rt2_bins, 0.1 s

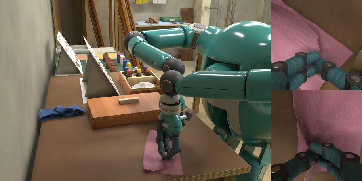R 402 36 36, 3 2 -100, 81 -59 1, 0, tips 0 -7 146, 12 -2 146, -12 5 147. L 491 143 35, 1 0 -100, 3 100 1, 0, tips 0 4 145, 12 -3 144, -12 -4 147. Base. Camera 928 692 502, -47 -81 -34, -86 50 0

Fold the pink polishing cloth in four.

0 128 127 126 128 128 128 255 128 128 128 128 128 128 128 128 128 128 126 126 128 128 128 255 128 128 128 128 128 128 128 128 128 128 128 128
